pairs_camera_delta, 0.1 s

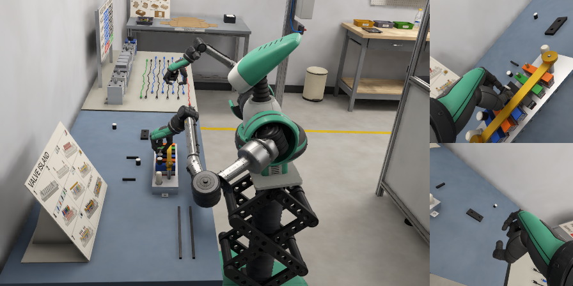R -186 -271 2069, -7 90 42, -99 -3 -11, 16, tips 17 25 106, 17 68 108, 7 44 74, -10 40 66, -21 39 59. L -216 35 1738, -11 87 48, 96 22 -18, 0, tips 30 -39 121, 15 -61 125, 7 -45 62, -10 -43 56, -22 -42 51. Base. Camera 897, 7 -90 -44

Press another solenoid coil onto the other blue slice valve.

R: position x=-2 y=+1 z=-1 rotation rx=+0.1 ry=+0.0 rz=-0.1 grip=+1 thumb thumb_x=+0 thumb_y=+0 thumb_z=+0 middle middle_x=+0 middle_y=+0 middle_z=+0 ring ring_x=+0 ring_y=+0 ring_z=-1 little little_x=+0 little_y=+0 little_z=+0 | L: position x=+0 y=+17 z=+6 rotation rx=-0.5 ry=+0.5 rz=-1.3 thumb thumb_x=-8 thumb_y=-30 thumb_z=-17 index index_x=+9 index_y=+40 index_z=-24 ring ring_x=+0 ring_y=+0 ring_z=+0 little little_x=+0 little_y=+0 little_z=+0 | base forward=+0 left=+0 turn_left=+0.0
